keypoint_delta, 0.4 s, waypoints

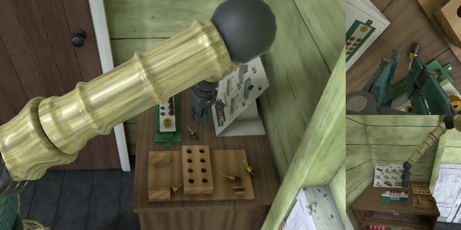R 98 941 841, -6 99 8, -84 -1 -54, 24. Base. Camera 1852, 0 74 67, 100 0 0

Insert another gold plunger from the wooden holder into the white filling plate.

R504542457500501501501501500 B500500500
